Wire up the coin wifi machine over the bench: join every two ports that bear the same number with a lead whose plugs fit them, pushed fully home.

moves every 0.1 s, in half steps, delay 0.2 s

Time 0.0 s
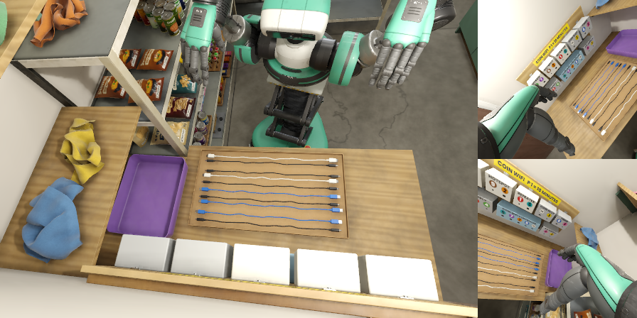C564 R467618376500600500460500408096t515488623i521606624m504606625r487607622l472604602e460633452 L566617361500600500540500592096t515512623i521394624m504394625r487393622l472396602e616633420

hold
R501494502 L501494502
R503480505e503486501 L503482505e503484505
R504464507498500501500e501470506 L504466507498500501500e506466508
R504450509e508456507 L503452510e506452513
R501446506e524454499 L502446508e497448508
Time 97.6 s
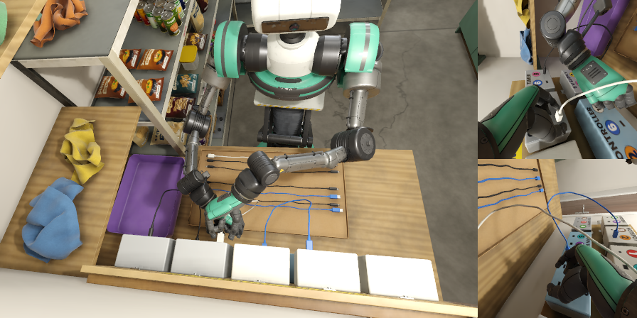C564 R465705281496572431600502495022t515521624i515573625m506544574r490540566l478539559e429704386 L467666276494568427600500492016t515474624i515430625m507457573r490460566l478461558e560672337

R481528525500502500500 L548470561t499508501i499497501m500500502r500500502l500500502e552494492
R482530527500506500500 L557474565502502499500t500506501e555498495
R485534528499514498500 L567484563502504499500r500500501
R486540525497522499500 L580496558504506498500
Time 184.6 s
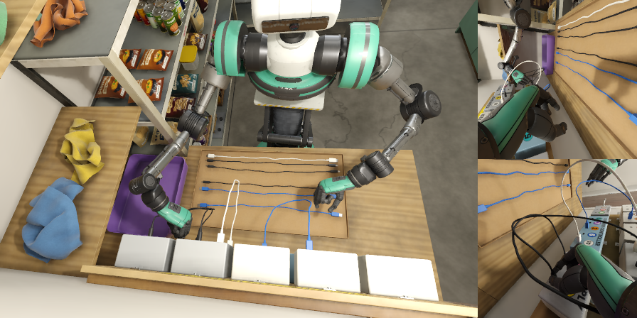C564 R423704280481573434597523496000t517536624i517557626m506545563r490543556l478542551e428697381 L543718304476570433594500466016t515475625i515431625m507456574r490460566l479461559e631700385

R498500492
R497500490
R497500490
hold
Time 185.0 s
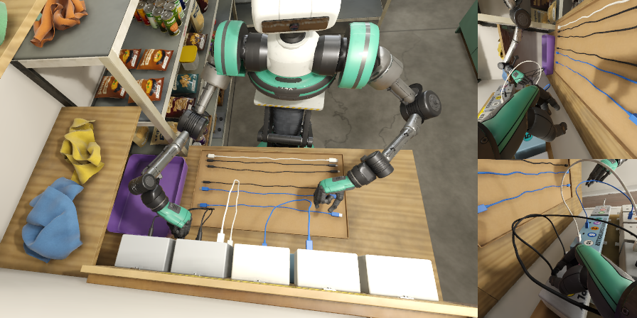C564 R423704280481573434597523496000t517537624i516557626m506545563r490543556l478542551e428697381 L543718304476570433594500466016t515475625i515431625m507456574r490460566l479461559e631700385

hold
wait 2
R496502488t501528487i506472486
R496502484t501532485i507468483
R497502481t501532484i507467482
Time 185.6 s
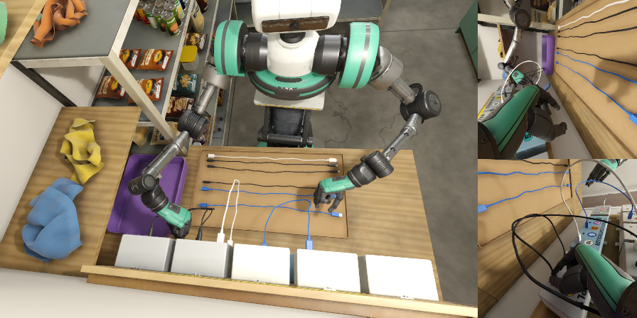C564 R423704280481573434597523496000t517537624i516557626m506545563r490543556l478542551e428697381 L543718304476570433594500466016t515475625i515431625m507456574r490460566l479461559e631700385

R496502479
R496502479
R496502482t502532484
R497502495
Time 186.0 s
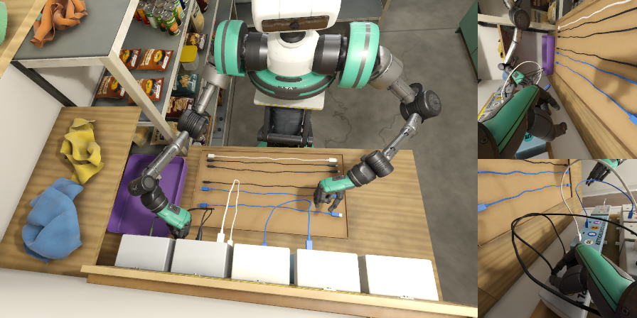C564 R423704279481573434597523497000t517538624i516557626m506545563r490543556l478542551e428696380 L543718305476570433594500466016t515475625i515431625m507456574r490460566l479461559e631700385

R497500504
R497500504
R498500501
hold
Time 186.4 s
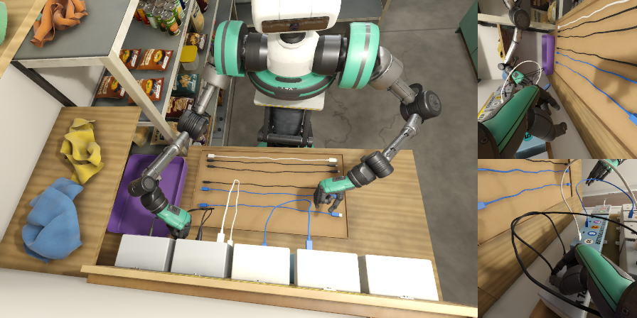C564 R423704278481572434597523496000t517537624i516557626m506545563r490543556l478542551e428696380 L543718304476570433594500466016t515475625i515431625m507456574r490460566l479461559e631700385

hold
Rt501517494i503482493
R500500500t501500500i500499500
Rt500499500i500501500
Rt500499500i500501500
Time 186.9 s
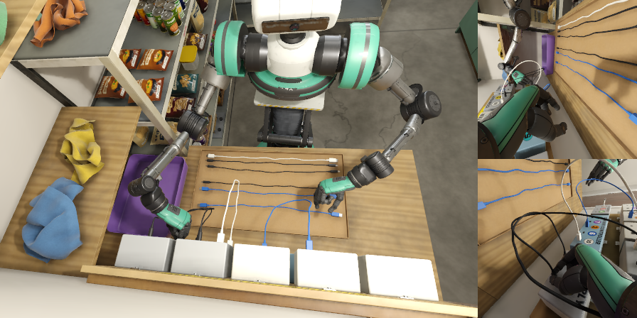C564 R422704279481572434597523496000t516537624i516558626m506545563r490543556l478542551e428696380 L543718304476570433594500466016t515475625i515431625m507456574r490460566l479461559e631700385

R499500498t500499499i500501499
Rt500498499i500502499
Rt499491500i499508499m500498503r500499502l501498502
Rt499490500i499511499m500499504r500498506l500499502
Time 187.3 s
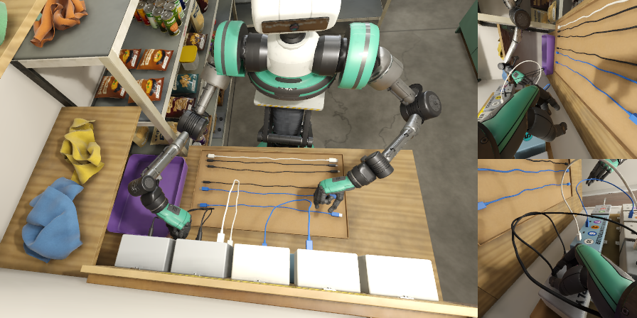C564 R422704279480572434597523496003t516535624i516560626m506545563r490543556l478542551e428696380 L543718304476570433594500466016t515475625i515431625m507456574r490460566l479461559e631700385

Ri499507500m500499507r500499505l500498506
Rt500497500i500502500r500499503l500500504
Rm500500503r500500502l500499502
Rm500500502r500500502l500500502
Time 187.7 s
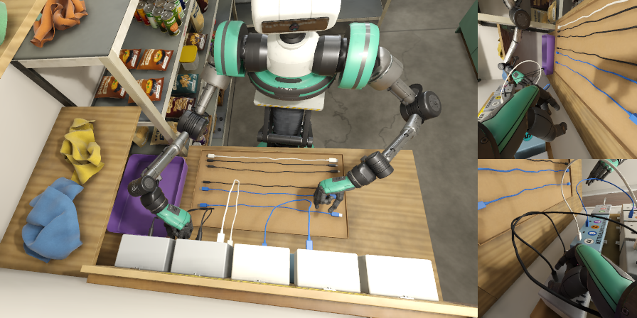C564 R422704278480572434597523496016t515526624i515570625m506544567r490541561l478540554e428696380 L543718304476570433594500466016t515475625i515431625m507456574r490460566l479461559e631700385

R501500502i500499500m500500502r500500502
R502500504m500500502r500500502
R503496505m500500502r500500502l501500501
R503488505m500500502l501500501
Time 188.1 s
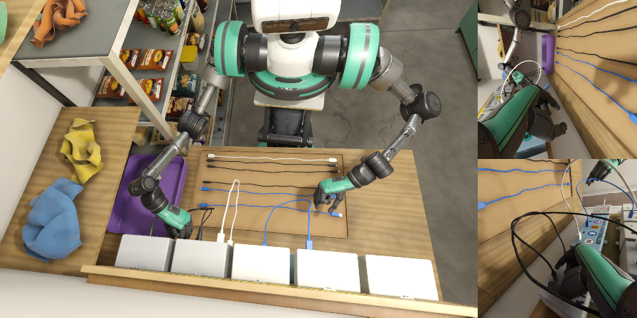C564 R423704279480572434597523496016t515525624i515569625m506543571r490541563l478540558e428696380 L543718304476570433594500466016t515475625i515431625m507456574r490460566l479461559e631700385

R508480512m500500502
R516476519r500499501l500499501 L500500500500498500500
R527470531 L500502500500492500500
R537458544 L498506501500486500500
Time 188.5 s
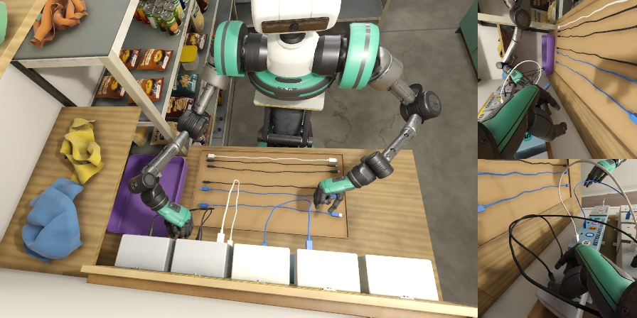C564 R424702281480572434597523496016t515525624i515569625m507543573r490541565l479540559e427697381 L543718304476570433594500466016t515475625i515431625m507456574r490460566l479461559e631700385

R545448554e504520513 L496512502500478500500
R546446557499502498500 L496518500498468501500
R544458556499508498500 L497518499498464501500
R536478554498514496500 L498518501498462501500
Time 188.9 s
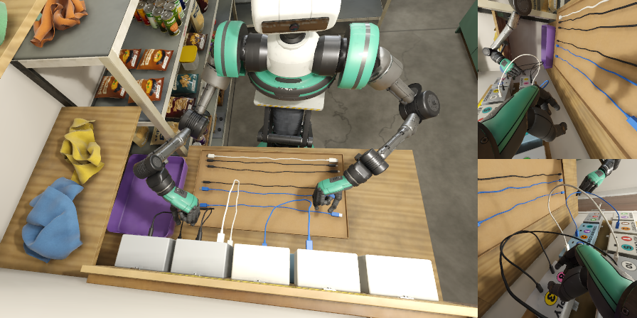C564 R432692290480572433597523496016t515525624i515569625m507543574r490540566l478539560e427700384 L543720304485570431598500479016t515475625i515431625m507456574r490460566l479461559e631701386

R525498550497520495500 L500518500498462501500
R515516548496528496500 L500518500498460501500
R509530549496534496500 L503518501498460501500
R504540549495536494500e521554565 L507518501500462500500
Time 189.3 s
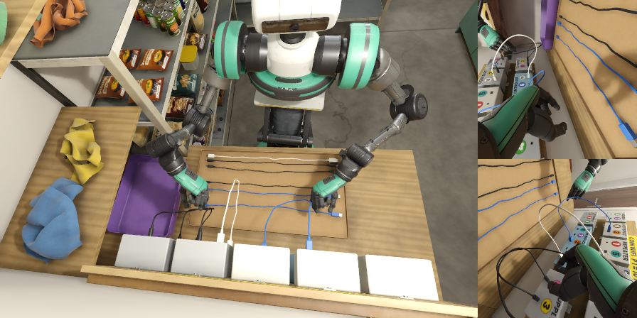C564 R438689302474571435597520484016t515525624i515569625m507543574r490540566l478539560e428706389 L543725303504570428600501506016t515475625i515431625m507456574r490460566l479461559e627708390

R500548549493536495500e527554572 L510520502500462500500
R494556550494536496500e527550581 L510520502500462500500
R488564548496538497500t500504500i500496500e529544586 L512520501499462498500t500496500i500504500
R485568546496538497500e535538590 L513520500501462497500t501491498i501507498r500500499
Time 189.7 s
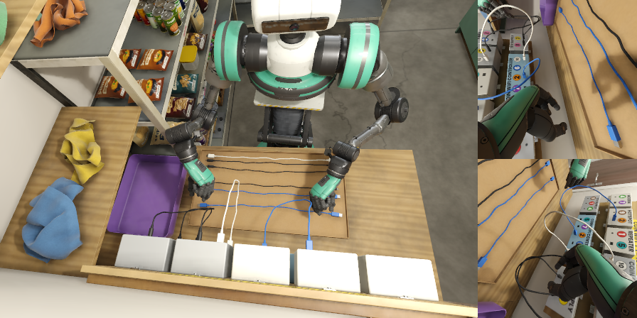C564 R438698312460570440590515458016t515525624i515569625m507543574r490540566l478539560e432717403 L545729304523570432594501534016t515475625i515431625m507456574r490460566l479461559e617718396

R482574540494536496500t500502500i500497500e543534590 L514520502502462499500t500498500i500501500r500499500
R482580536494536496500t501513497i502487497m500500499r500500498l501501498e551530589 L514522502500462500500t500495499i500504499
R481582529493536499500t500503499i501496499m500500501r499500500l501500500e556524582 L516522501500462500500t501486496i502514496m500500498r500500498l500500498
R482580522493538499500t501512496i502488496m500500498r500500498l500501498e561516570 L515520499500462500500t500501500i500499500m499500501r500500501l500500501
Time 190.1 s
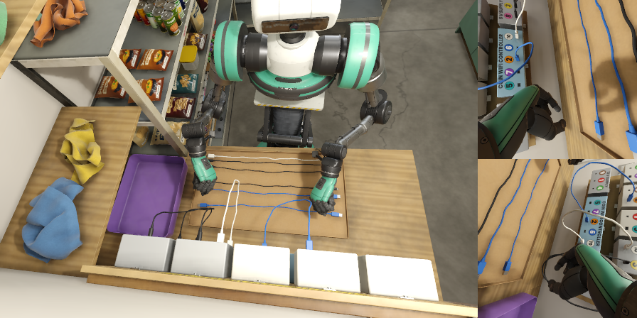C564 R434713322447569450575510435011t515529624i515565625m507543574r490540566l478539560e439726422 L549733304541570442581501559009t515470624i516435625m507456574r490460566l479461559e606725400

R487578513493538499500t499494502i499506502m500500501r500500501l500500501e552510555 L513520500502462499500t501492498i501507498m499500499r500500499l500500499
R488572504493538499500r500500501e528502539 L513518500500462500500t499510503i498491503m500500502r500500501l500500501
R491564495493536499500e510500520 L512520501500464500500m500500501
R495552489495536498500e504500500 L511518499500464500500t499508502
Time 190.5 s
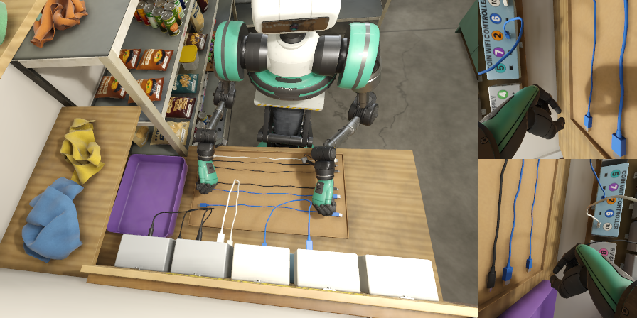C564 R430730326436568463555506416001t516535623i516559624m507543573r490540565l479539559e451730437 L552738305556571456562500579000t516463622i517442623m506456573r490460565l478461559e596729403

R496540484496538497500e504502480 L511516499502466499500e473502482
R499528476496538497500t500499500e502504463 L509514500502466499500e489498470
R502522472496538497500e497504450 L510516497500468500500e496498464
R505516469498538496500e493502441 L510518497500470500500e489498470
